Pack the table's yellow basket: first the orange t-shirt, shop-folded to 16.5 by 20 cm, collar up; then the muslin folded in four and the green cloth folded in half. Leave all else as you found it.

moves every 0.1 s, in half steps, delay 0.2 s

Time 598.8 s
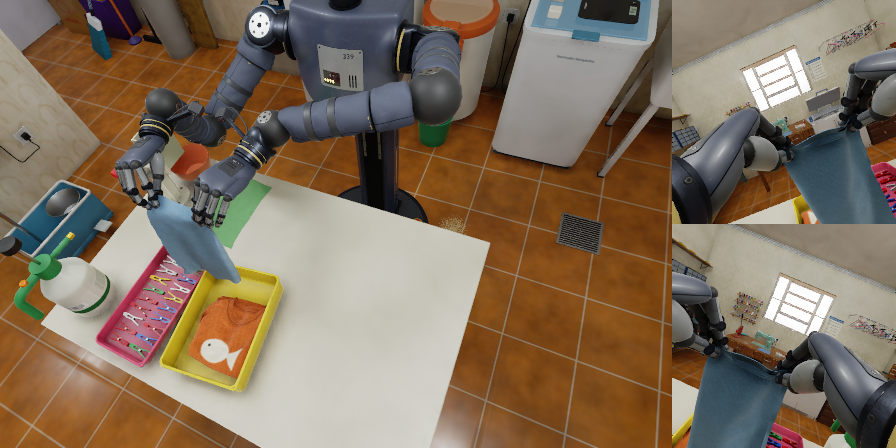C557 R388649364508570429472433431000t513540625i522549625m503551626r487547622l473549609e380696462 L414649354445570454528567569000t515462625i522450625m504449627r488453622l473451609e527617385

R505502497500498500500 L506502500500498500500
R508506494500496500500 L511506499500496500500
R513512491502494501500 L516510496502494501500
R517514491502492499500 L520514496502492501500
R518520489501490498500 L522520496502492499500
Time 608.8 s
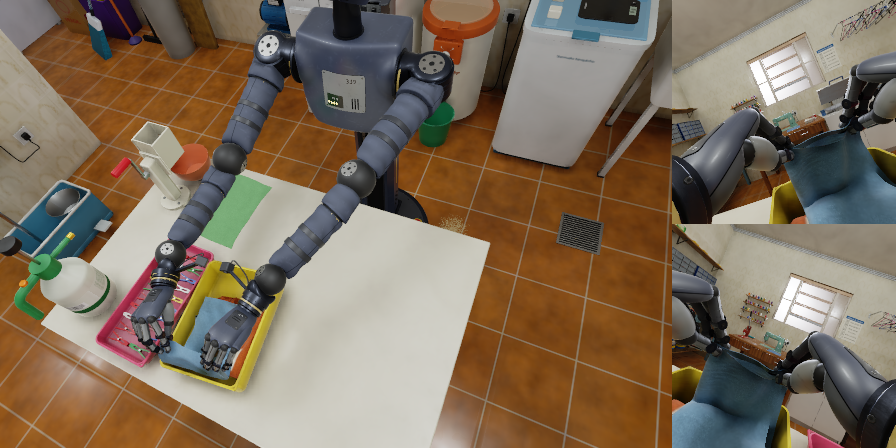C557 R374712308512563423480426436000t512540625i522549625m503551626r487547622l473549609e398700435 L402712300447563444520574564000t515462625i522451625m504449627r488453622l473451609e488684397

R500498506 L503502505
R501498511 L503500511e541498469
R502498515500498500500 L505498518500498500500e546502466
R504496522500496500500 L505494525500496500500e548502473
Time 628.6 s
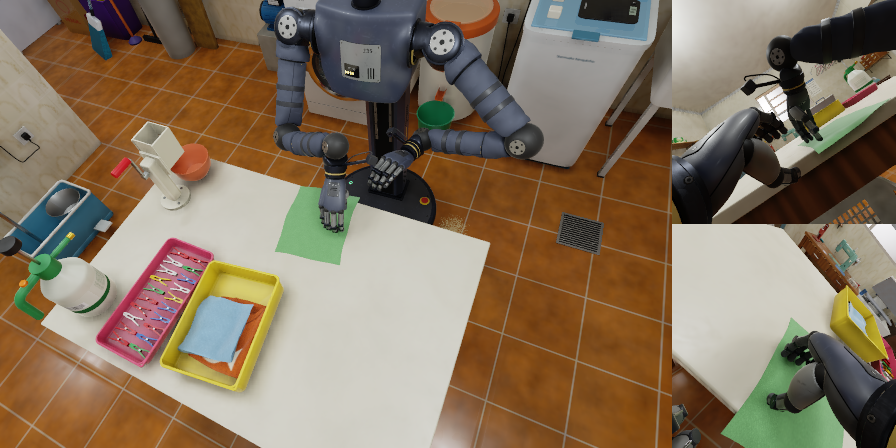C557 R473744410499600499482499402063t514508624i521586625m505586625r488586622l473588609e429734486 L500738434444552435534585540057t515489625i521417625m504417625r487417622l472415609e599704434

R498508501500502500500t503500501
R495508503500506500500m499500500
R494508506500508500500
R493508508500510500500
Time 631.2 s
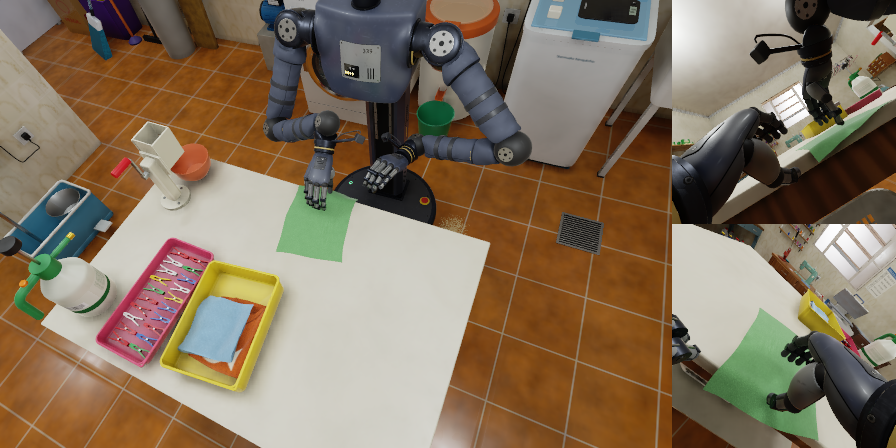C557 R460740428493596474475473407062t515508624i521586625m504585626r488586622l473588609e413739507 L496741434441542431526591533057t515489625i521417625m504417625r487417622l472415609e592711434

R462504543479496506500e445490579 L482510503488498511500
R463504541477496506500 L480512502488498511500
R464510537477496506500 L477512499490498512500e479532514
R465520533475496505500 L473512494491498510500e480534517
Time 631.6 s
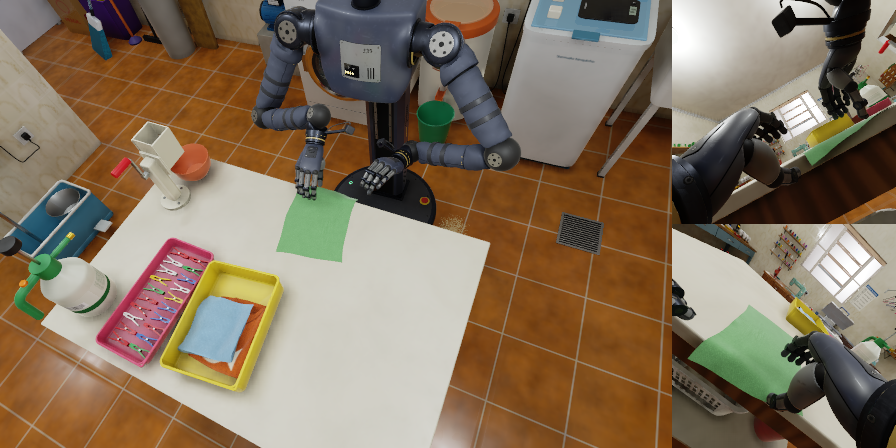C557 R451740436490591460479459411062t515508624i521586625m504585626r488586622l473588609e401736524 L492743435439532427518595526057t515489625i521417625m504417625r487417622l472415609e586717435

R468526530475496505500 L471514491491498510500
R473528525480496504500 L472512489491500510500
R480526517484498504500 L476510489494500506500
R486520510489498503500 L482506490494498505500
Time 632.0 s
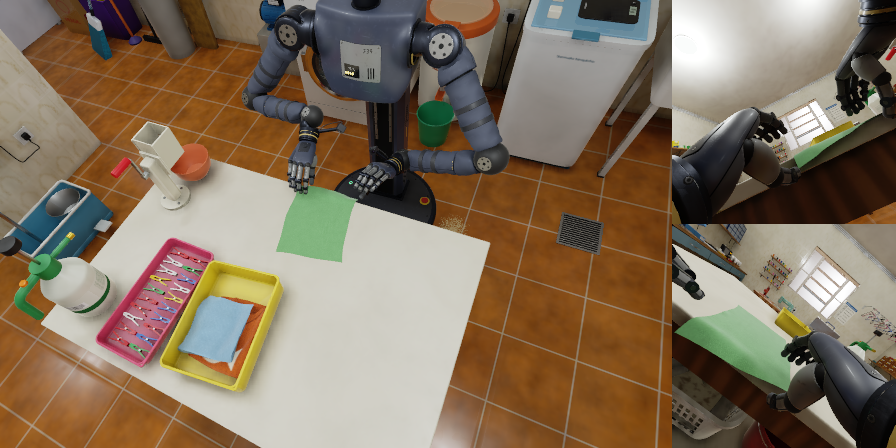C557 R445745442489582445483443419062t515508624i521586625m504585626r488586622l473588609e393730542 L486746433438521425510598520057t515489625i521417625m504417625r487417622l472415609e580723437

R491516508493498502500 L489504495
R495516503 L496502499
R498516499
R500514500
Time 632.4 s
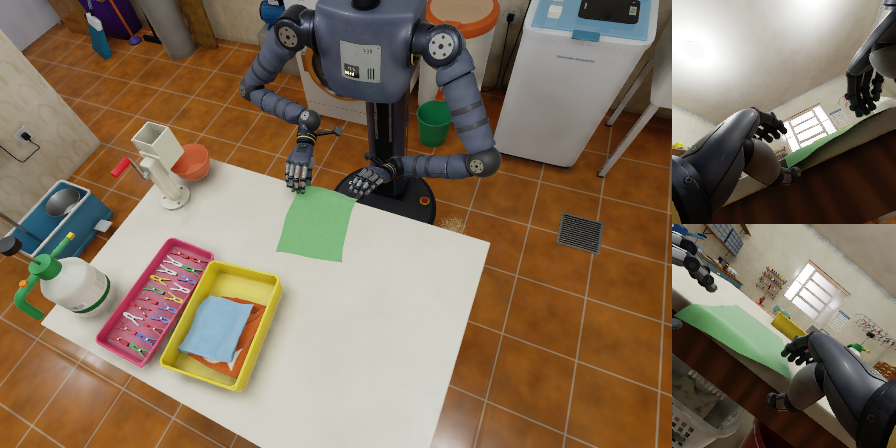C557 R442748444488579440485439422062t515508624i521586625m504585626r488586622l473588609e392728547 L483746432438518424508598517057t515489625i521417625m504417625r487417622l472415609e577725437

R500510500
R500508500
R500506500
R501504502
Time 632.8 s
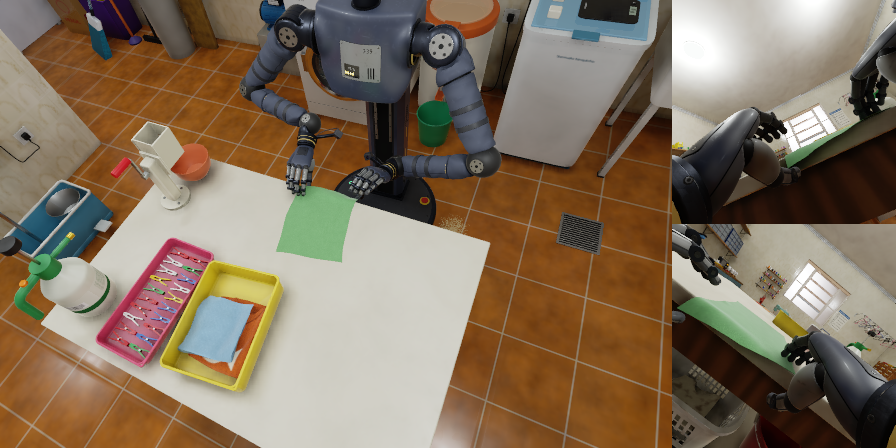C557 R442751444488579440485438423062t515508624i521586625m504586626r488586622l473588609e392729548 L483746432438518424508598517057t515489625i521417625m504417625r487417622l472415609e577725437

R503502505
R504502507501500498500i500499500
R505502510m501498499
R506502514
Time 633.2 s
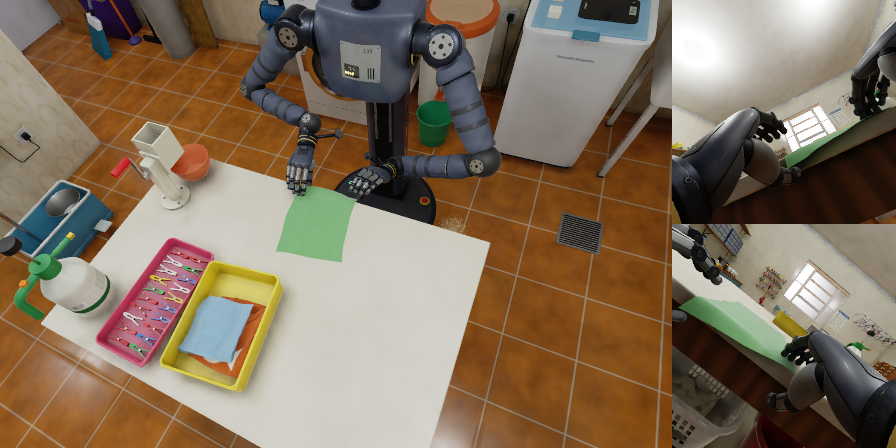C557 R443751445488579439485438423063t515508624i521586625m504587626r488586622l473588609e392729549 L483746432438518424508598517057t515489625i521417625m504417625r487417622l472415609e577725437

R507502517
R507502517i500498501m500498500
R506502514m500497500
R505502512
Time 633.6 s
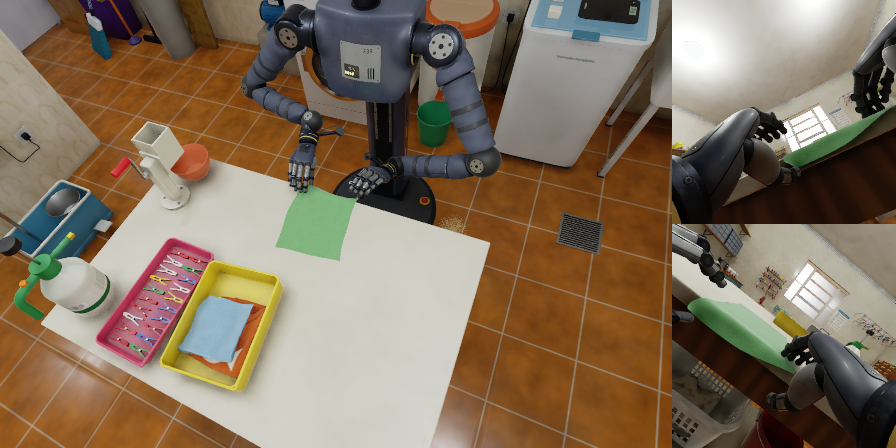C557 R444751448488579439485438423063t515508624i521587625m505587625r488586622l473588609e393729551 L483746432438518424508598517057t515489625i521417625m504417625r487417622l472415609e577725437

R502502507
Ri501497500m499497500
hold
Ri500496499
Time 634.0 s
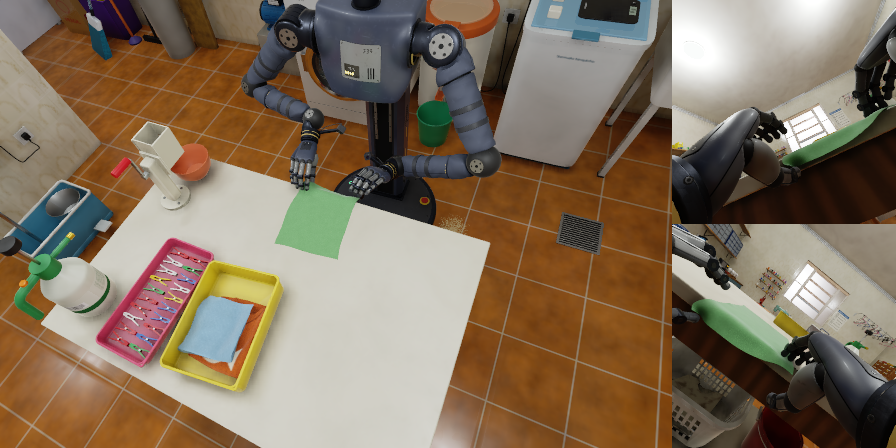C557 R445751449489579439485438423063t515508624i521586626m504586625r488586622l473588609e393728552 L483746432438518424508598517057t515489625i521417625m504417625r487417622l472415609e577725437

Rm500497500
hold
Rm500497500
hold
hold
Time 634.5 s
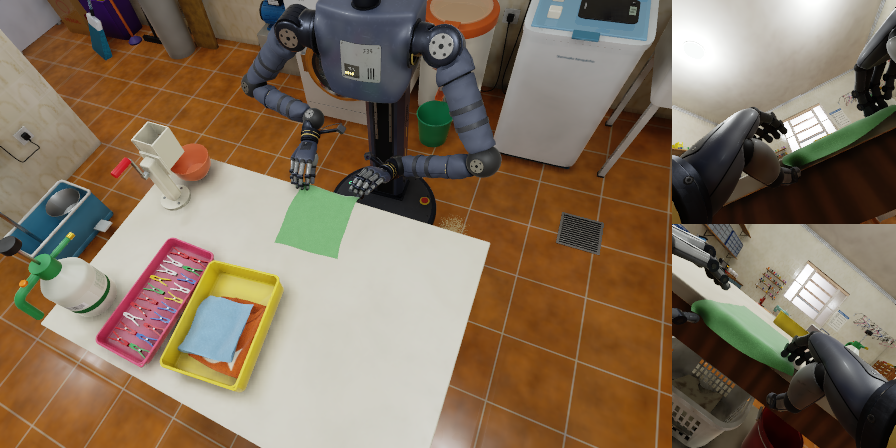C557 R445751449489579439485438423062t515508624i521585625m504586625r488586622l473588609e393728552 L483746432438518424508598517057t515489625i521417625m504417625r487417622l472415609e577725437

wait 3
R499498502498500501500
R501494504494500500500i500498501m500496501 L499502502
R501488504489500501500i500499501
R501484504483500501500i500502500m500501500e498494508 L499502502
R501486504479500502500m500503499 L498502499
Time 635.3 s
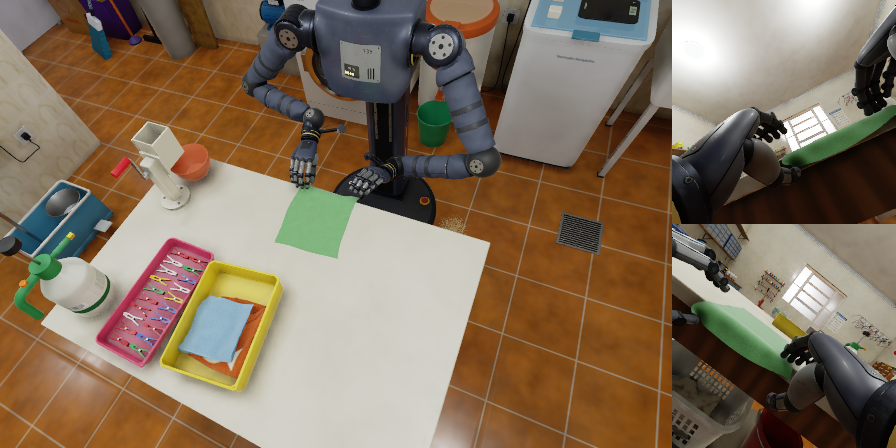C557 R445749450488576436486435426059t515508624i521583626m504582626r488586622l473588609e393728553 L483747432438518424508598517057t515489625i521417625m504417625r487417622l472415609e577725437

R499492502474500503500 L498504499
R499498502472498502500m500502500
R499500502472498502500 L498502499500498500500
R499500502474498503500
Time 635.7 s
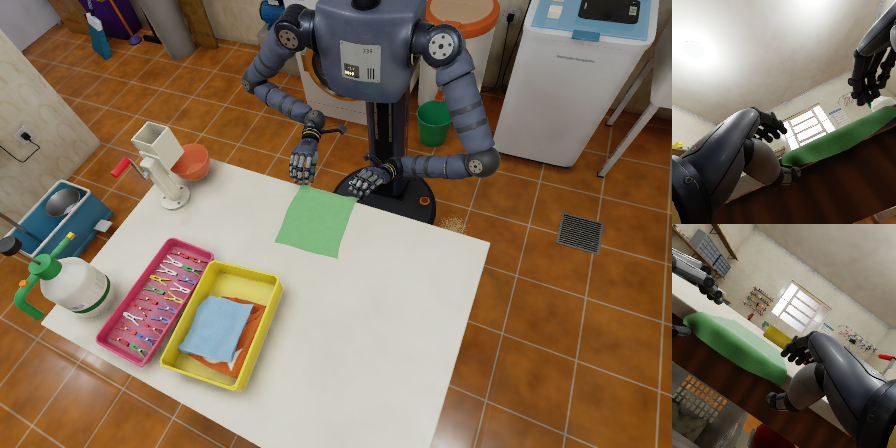C557 R445747450487562423487422439062t515508624i521585625m504585625r488586622l473588609e394727556 L483747432438518424508598517057t515489625i521417625m504417625r487417622l472415609e577725438

R500500500474500503500 L497502497500498500500
R499502498472500502500 L497502497500498500500
R499502498472498502500 L497500497499498502500
R497502497474498503500 L497500497
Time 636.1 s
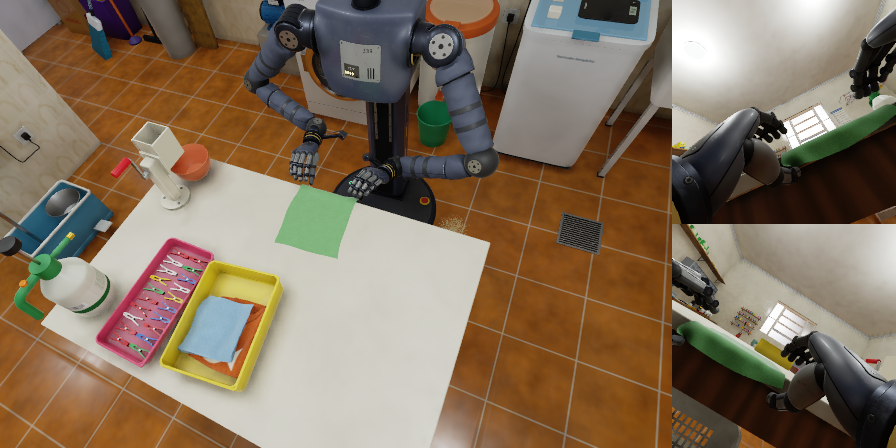C557 R445747450487546412489411456062t515508624i521585625m504586625r488586622l473588609e396729556 L483748431439518423508598517057t515489625i521417625m504417625r487417622l472415609e576726438

R497504495474498503500 L497500495500498500500
R498504493476498503500 L497500495
R497504491479500502500 L497500495
R496504493485500502500 L497500495
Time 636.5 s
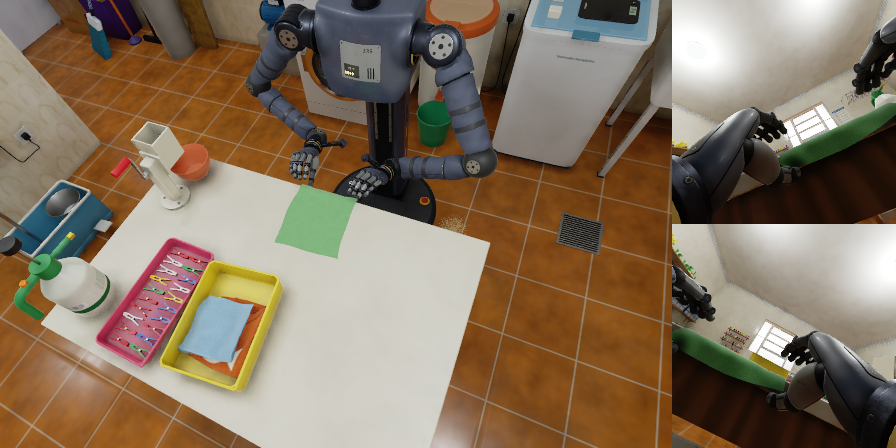C557 R444746449487527405492404473062t515508624i521585625m504586625r488586622l473588609e397731553 L482748430440518422507598517057t515489625i521417625m504417625r487417622l472415609e575726438

R498504493489500501500 L497500497
hold
hold
hold
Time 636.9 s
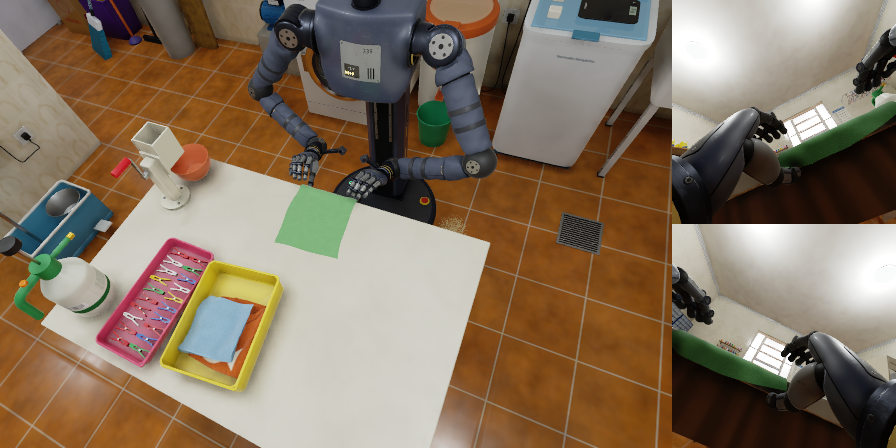C557 R444747447487519403492402482062t515508624i521585625m504586625r488586622l473588609e398733551 L481748430440518422507598517057t515489625i521417625m504417625r487417622l472415609e575726438

R497502497t500506500i500494500m500495500r500495500l500495500 L503500503t500495500i500505500m500505500r500505500l500505500
R496504493 L504500507
R498504491499498502500m500495500 L505500510t500495500i500505500m500505500r500505500l500505500
Rt500504500i500495500m500495500r500495500l500496500 L505498512t500496500i500505500m500505500r500505500l500505500
R501500498500500500500t500504500i500495500m500495500r500495500l500496500 L505496512t500496500i500505500m500505500r500506500l500505500
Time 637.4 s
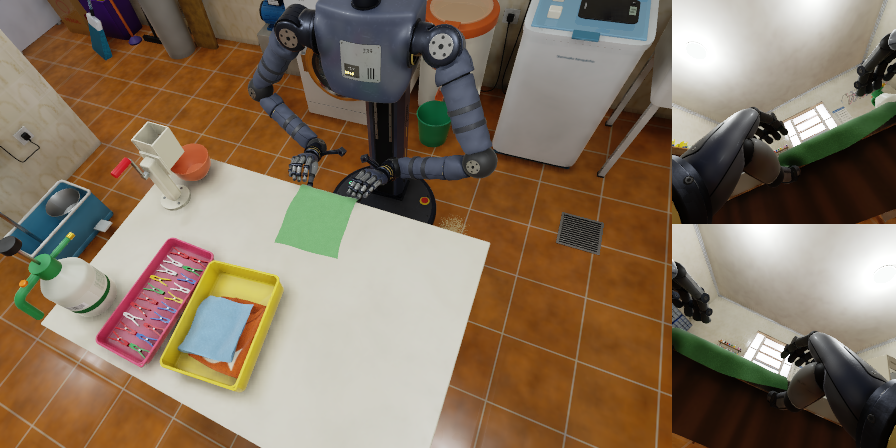C557 R443747446487519403493402482053t515513624i521580625m504582625r488582622l473583609e398733550 L482748431440518422507598517049t515485625i521421625m504422625r487421622l472419609e575727438

R500498500t500504500i500495500m500495500r500495500l500496500 L505494510t500496500i500505500m500505500r500506500l500505500
R502496501t500504500i500495500m500495500r500495500l500496500 L504494507t500496500i500505500m500505500r500506500l500505500
R501494502t500504500i500495500m500495500r500494500l500496500 L503494505t500496500i500505500m500505500r500506500l500505500
R501494502t500504500i500495500m500495500r500494500l500496500 L501492502t500495500i500505500m500505500r500506500l500505500
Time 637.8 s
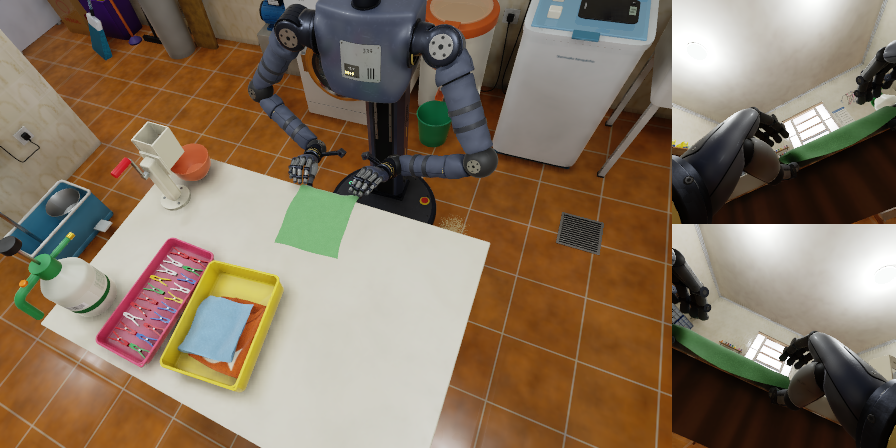C557 R443747446488519403493402482043t515517624i521575625m504576625r488576622l473579609e398733550 L483747433440518422507598517039t515481625i521427625m504427625r487427622l473425609e576727439

R501494504t500499500i500495500m500495500r500494500l500496500 L500492500t500495500i500505500m500505500r500506500l500505500
R503496505t500497500i500496500m500495500r500494500l500496500 L499494498t500495500i500505500m500505500r500506500l500505500
R503496505i500496500m500495500r500494500l500495500 Lt500495500i500505500m500505500r500506500l500505500
R501496504i500495500m500495500r500494500l500495500 L499498498t500495500i500505500m500505500r500506500l500505500
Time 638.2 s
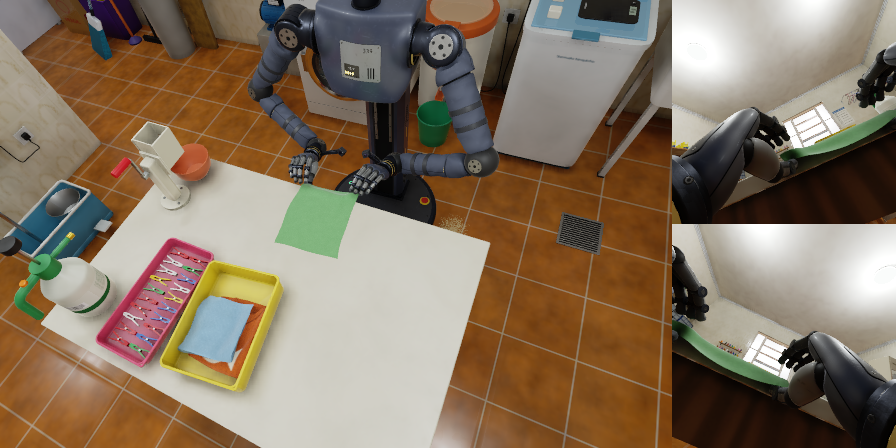C557 R444746446488519403493402482034t515519624i521568625m504570625r488569622l473574609e398733550 L483745433440518422507598517027t515475625i521433625m504434625r487435622l473431609e577726439

R501496502m500495500r500494500l500495500 L499498496t500494500i500505500m500505500r500506500l500505500
Ri500495500m500495500r500494500l500495500 L499500496t500495500i500505500m500505500r500506500l500505500
Ri500495500m500495500r500494500l500495500 L499502498t500494500i500505500m500505500r500506499l500505500
Ri500495500m500495500r500494499l500495500 L499504498t499494500i500505500m500505500r500506499l500505500
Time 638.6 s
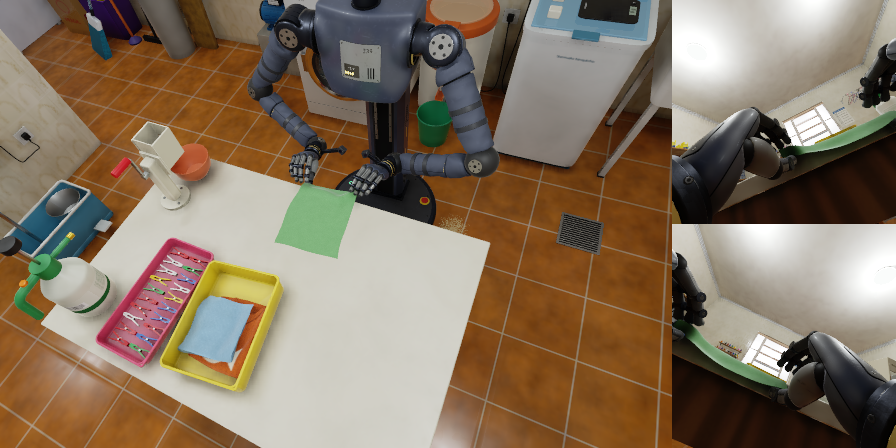C557 R444745447488519403493402482031t515517624i521563625m504563625r488561622l472567609e398732551 L483745433440518422507598517015t515469625i521439625m504440625r487442622l473437609e577726438

Ri500495500m500495500r500494499l500494500 Lt499494500i500505500m500505500r500506500l500505500
R499502502i500495500m500494500r500494500l500495500 L499504502t500494500i500506500m500505500r500505500l500505500
R499504502i500495500m500494500l500494500 L499504502t500494500i500506500m500505500r500504500l500505500
R500506500i500495500m500494500r500495500l500494500 Lt500493500i500506499m500505500l500505500
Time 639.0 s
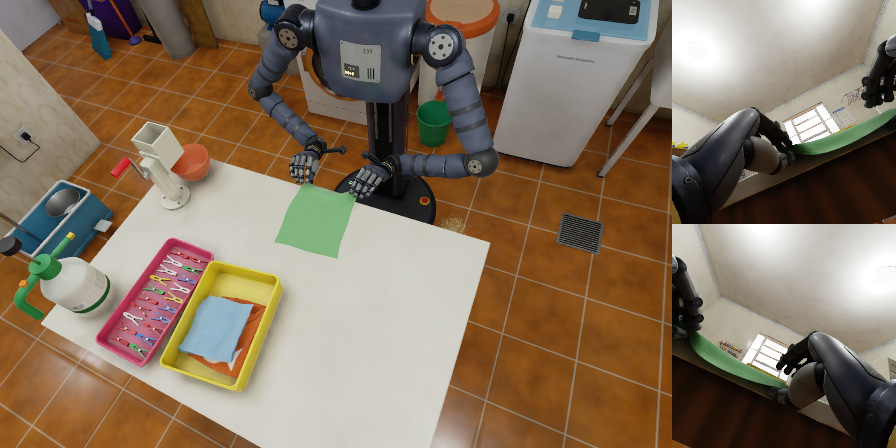C557 R444745447488519403493402482025t515517624i521557625m504557626r488554621l472561609e398732551 L483746432440518422507598517002t515463625i521445626m504446625r487450622l473444609e576726439

R500504500i500494500m500494500r500495500l500494500 L500502500t500492499i500507498m500506499l500505500
Ri500494499m500494499l500494500 Lt501489496m500503498
Rt500504500m500498499l500494500 Lt503475490i498514495m501507496
Rt501515498i499495498m500498498 Lt505463482i497521491m501511494
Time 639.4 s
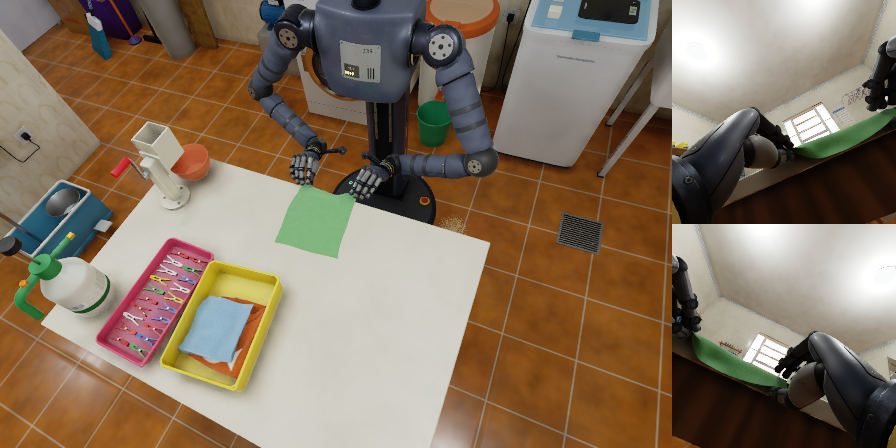C557 R444746447488519403493402482018t515517624i521551626m504550626r488548622l472554610e398733551 L483746432440518422507598517000t514462626i522448626m504449627r487453622l472450609e576727439

Ri500497499 Lt506460479i497523489
Rt500511499i500498499m500498500 Lm501512494
Rt500505500i500498500m500497501
Rt500504500i500498499 Lt506461480
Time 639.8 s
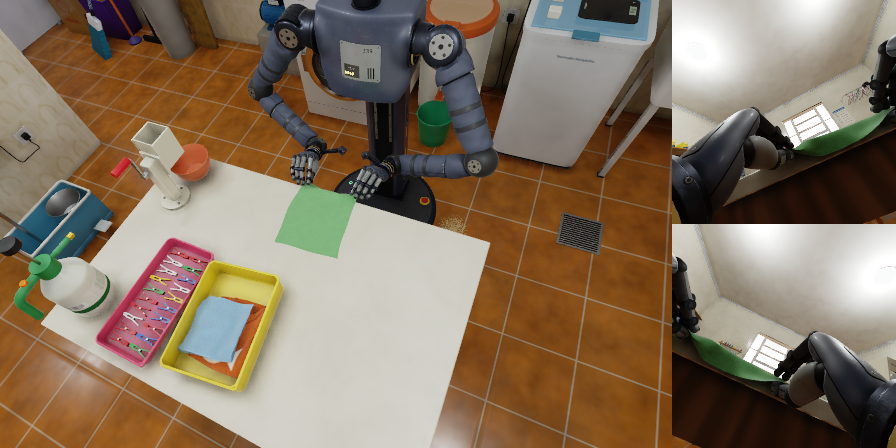C557 R444746447488519403493402482001t516530623i521546624m504547624r488547622l472549610e398733551 L483746432440518422507598517000t513461625i521449626m502449626r487453622l473451609e576727439

Rt500505499i500496498m501497499
Rt500507499
Rt500509498i499497499 L500500500
Rt500510498i499497499m500497498
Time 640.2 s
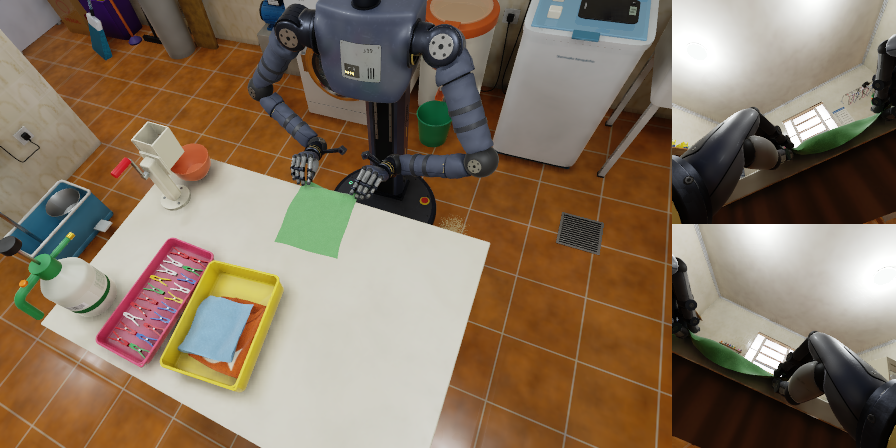C557 R444746447488519403493402482000t516530624i521544623m504546626r488547622l472548610e398733551 L483746433440518422507598517000t513460625i522448626m501449626r487453622l473451609e576727439

Rt501511497
Rt501512497i499495498m500496498
Rt501513496i499494497
Rt501514496i499493497
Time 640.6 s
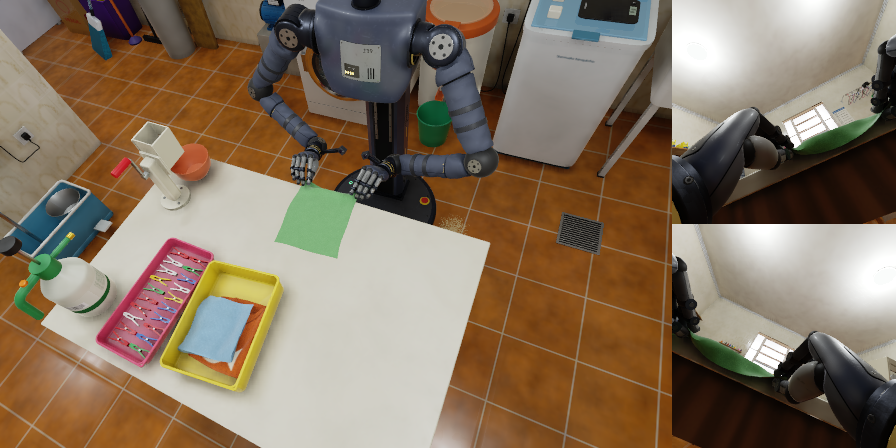C557 R444746447488519403493402482000t515532624i521545624m504547625r488547622l472548610e398733551 L483746433440518422507598517000t513460625i522448626m501449626r487453622l473451609e576727439

Rt501515495m501495497
Rt502516495i499491496
Rt502517494i499490496
Rt502518494m500495497
Rt503519493i501489495m500494497
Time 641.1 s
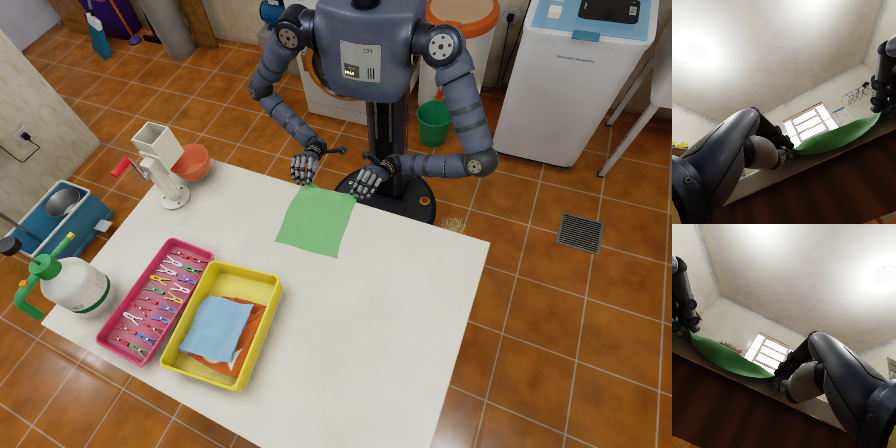C557 R444746447488519403493402482000t514533624i519547624m504546625r488547622l472548610e398733551 L483746433440518422507598517000t513460625i522448626m501449626r487453622l473451609e576727439

Rt503520493i502489495
Rt503521492i502488495
Rt504522492
Rt504523491i502487494m501493496 L500498500502500499500
R499496498502500499500t504524490 L499492498505500497500
R499488498507498496500t503525490i500485493m502493496 L499486498507500496500e503490490
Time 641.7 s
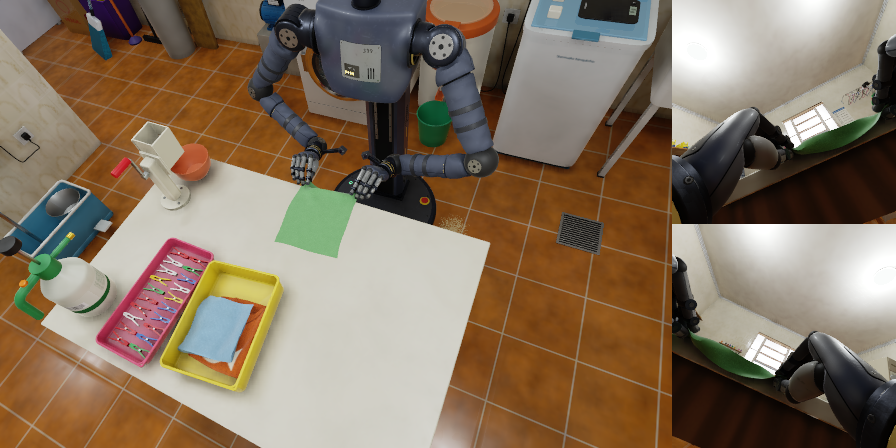C557 R444746447488519403493402482000t514533624i519546624m503546625r488547622l472548610e398733551 L483746433440518422507598518000t513460625i522448626m501449626r487453622l473451609e576726439

R497480497510496495500t503526489 L497480495510498495500
R495474494514496494500t503526489i499483492 L498474493514496494500
R497468491517498493500t503528488m501494496 L496468493519498493500
R497464491519498493500t504528488m501493496 L497464491519498493500
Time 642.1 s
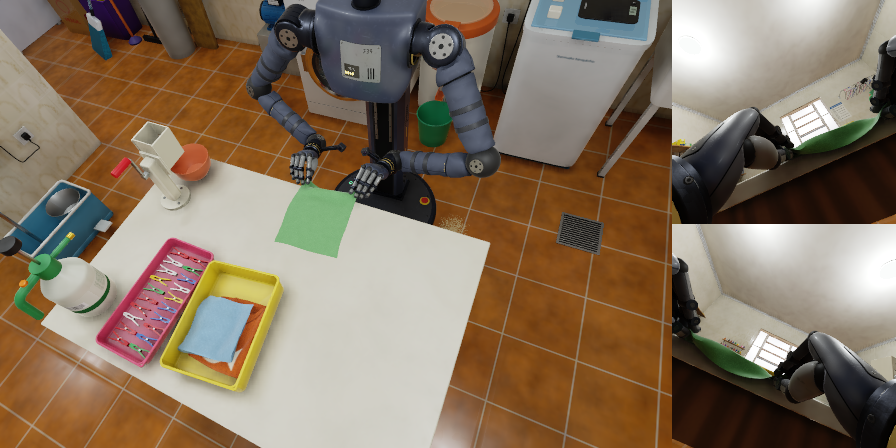C557 R444743447490525404491403476000t515534623i521546624m504545624r488547622l472548610e395730552 L482743432441525423510597524000t513460625i522448626m501449626r487453622l473451609e578724437

R495466488521498492500t505529487i498484492 L496464486519498493500
R493466483521500492500t505530486i498483491 L494466484521500492500
R493468481519500491500t505530486 L493468483521500492500e505476483
R493470481519500493500 L495472482519500493500e501476482
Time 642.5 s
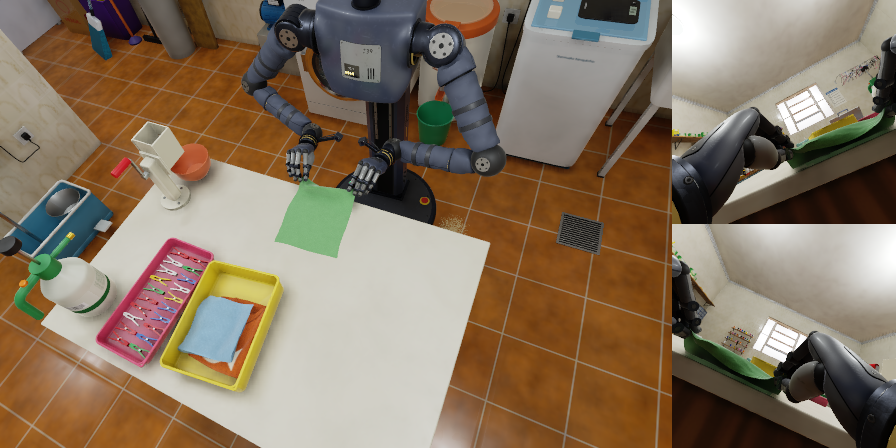C557 R443737444493540408485409462000t514535623i521546624m503544624r488547622l472548610e393727553 L482736430444540427515591538000t513460625i522448626m501449626r487453622l473451609e581720435

R493474481516500494500 L494476484516500494500
R494480484514500496500 L496480486514500496500
R495484488509500497500 L497484489509500497500
R498490493507500498500 L498490493507500498500
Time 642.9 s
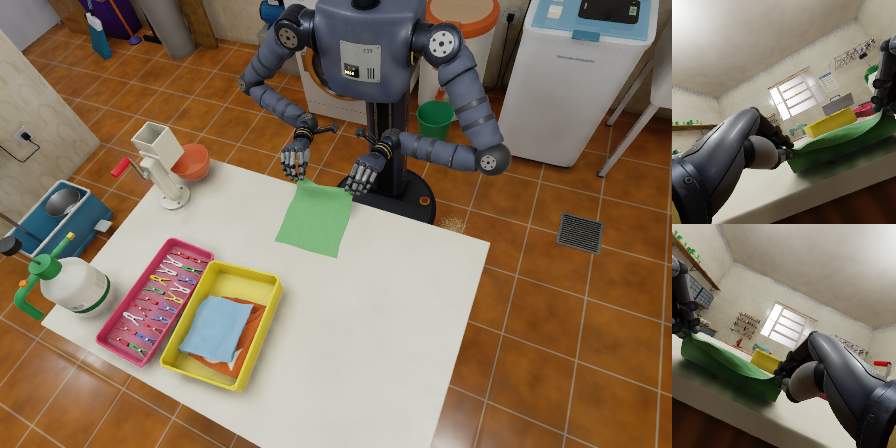C557 R442731440495551414481415450000t514536623i521547624m503544624r488547622l472548610e391726551 L480731426446552433519584550000t513460625i522448626m501449626r487453622l473451609e581716431

hold
hold
hold
R497498495505500497500 L497498495505498497500
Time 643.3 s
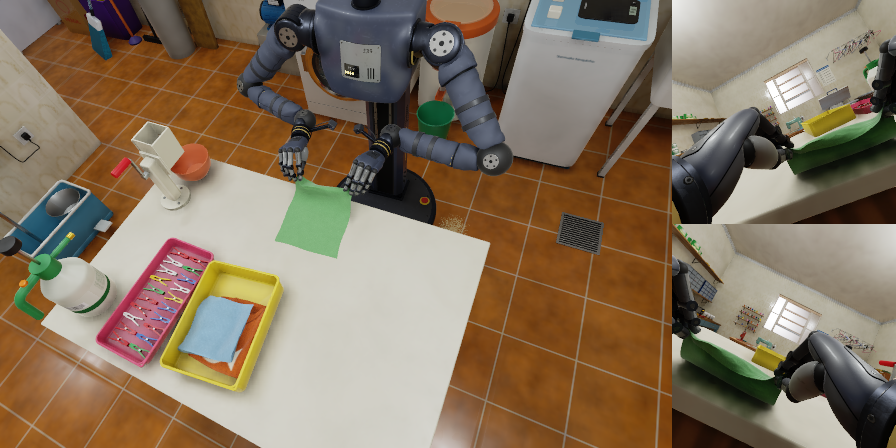C557 R441730439496555417480418447000t514536623i521547624m503544624r488547622l472548610e390726550 L480729425447555436520582554000t513460625i522448626m501449627r487453622l473451609e581715431

R495496490510498495500 L497496491510498495500
R492494485514498494500 L494494486514498494500
R491492481521498494500e481488465 L493492481519498493500
R490490476526498491500e478484454 L492492477524498490500
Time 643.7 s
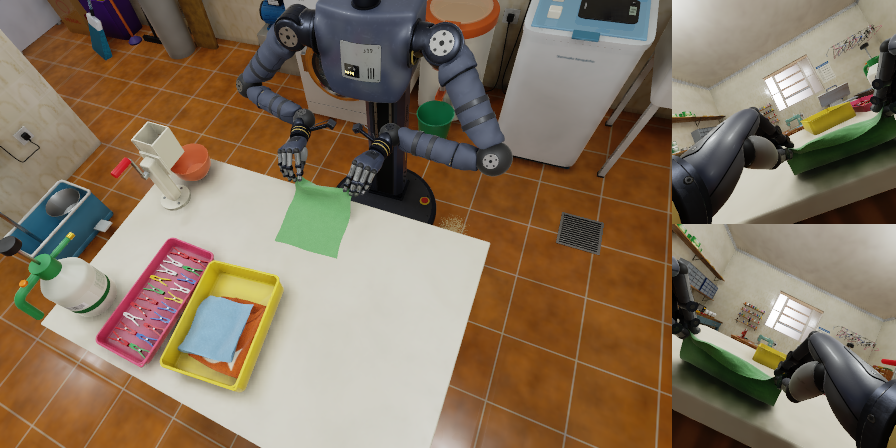C557 R441729438498559419478421443000t514536623i521547624m503544624r488547622l472548610e389725547 L479729424449560438522579558000t513459625i522448626m501449627r487453622l473451609e581714430

R492490472528498490500e480484448 L491492474526498489500
R490492470528498490500e481484446 L492492472529498488500
R490494472530498490500e481482444 L492492472531498488500
R490496472531500488500i498481490e484480443 L492494472530498490500
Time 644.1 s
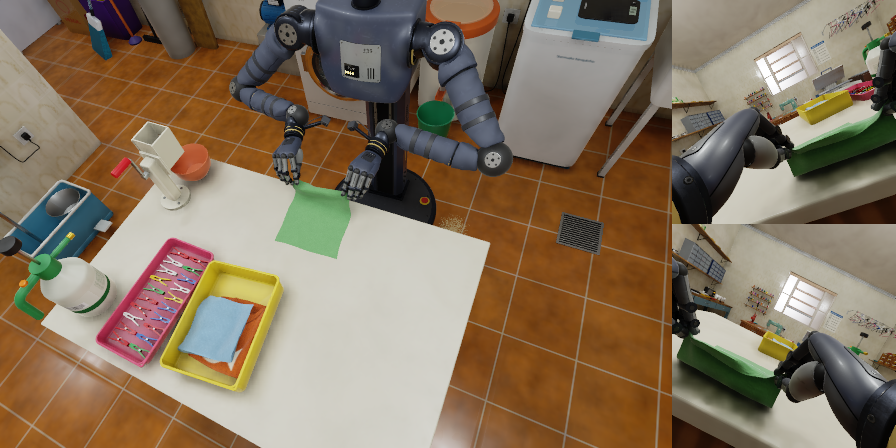C557 R439728433504573432474435429000t514536623i521547624m503545624r488547622l472548610e384722537 L478728419455573449526565571000t511458625i522449626m501448627r487453622l473451609e579710426

R490496470531500488500 L492498472528500490500
R488498469530498490500 L492500470529500488500
R490498470530498490500 L492498470531498488500e494466479
R490498470530498490500 L492496470530498490500e493466481
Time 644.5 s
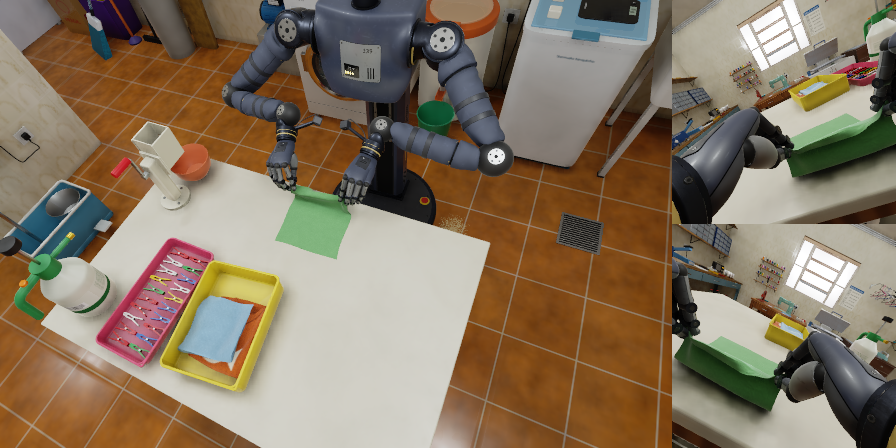C557 R437727427510586450470454416000t514536623i521547625m503545625r488547622l472548610e381718525 L476728414462586466530546584000t511457624i522449626m501448627r487453622l473451609e577704422

R490498470530498490500 L494498471530500490500e496470484
R490498470530498490500 L494500471530500490500e494474486
R490498470530500490500 L495498469530498490500
R490502470530500490500 L495500469530498490500
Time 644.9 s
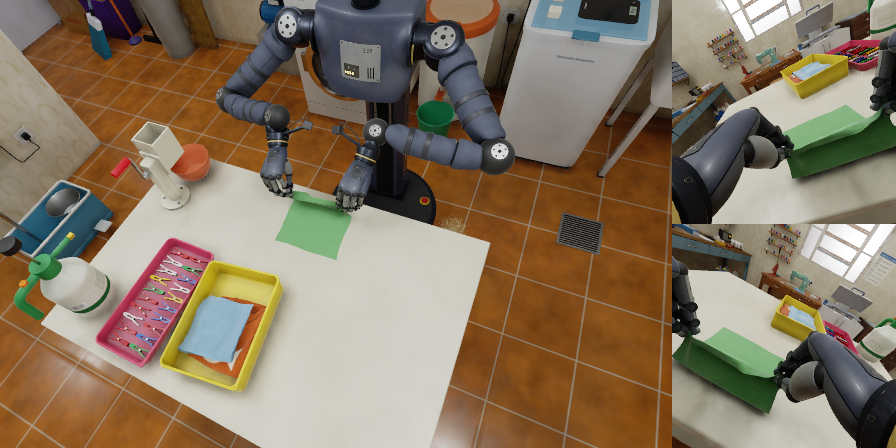C557 R435728421518594470469476408000t514537623i521547625m503545625r488547622l472548610e380713513 L474728408469594487532524592000t512456624i522448626m501448627r487453622l473451609e576697418

R490506470530498490500 L494504471530498490500
R491508468530498490500 L492508470530498490500
R491510468530498490500 L492512470530500490500
R491514468530498490500 L495516469530500490500
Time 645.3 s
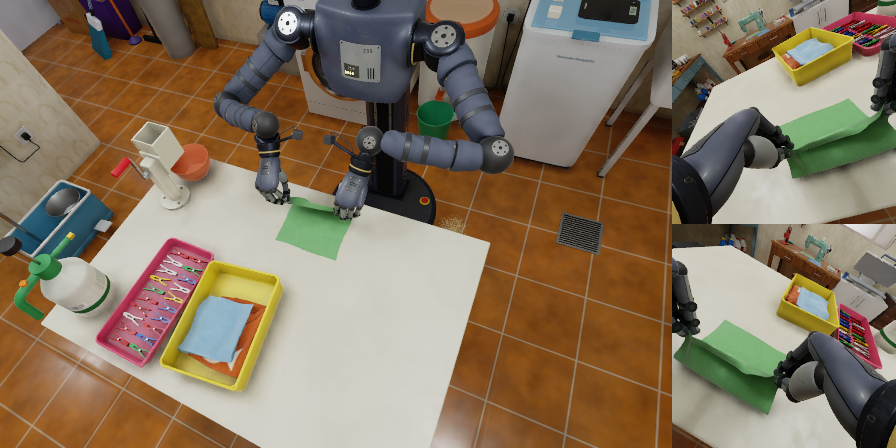C557 R433728416525596492469500405000t514537623i521547625m503545625r488547622l472548610e382710502 L473728403476597508531500595000t512456624i522448626m501448627r487453622l473451609e572694416

R491516468530500492500 L495518469530498490500
R492518470530500492500 L495518469529498488500
R492518470530500492500 L495520469529500488500
R490522470530498490500 L494522471530500490500
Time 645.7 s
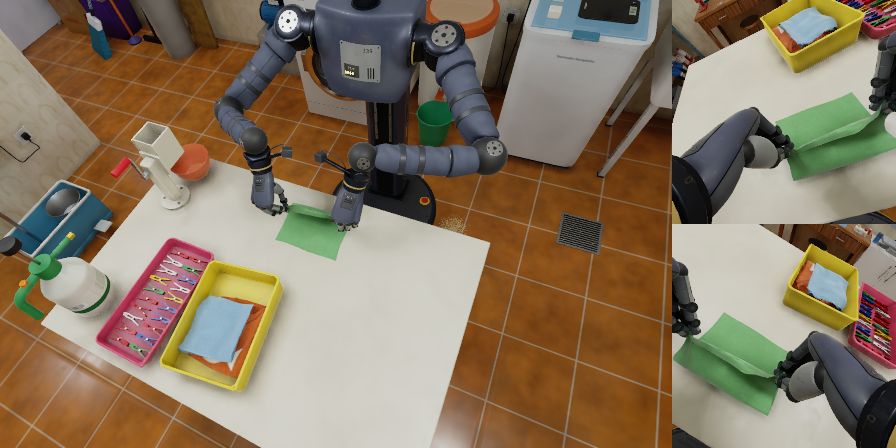C557 R432731409532594513470523407000t514537623i521547625m503545625r488547622l472548610e387707491 L471731397482594529529477593000t512456624i522448626m501448627r487453622l473451609e566693414

R490524470530498490500 L494524471530498492500
R493524475527500494500 L495524474525498493500
R494522477523500494500 L496522478523500492500e466498496
R494518484516500494500 L497518482516500494500e472494496
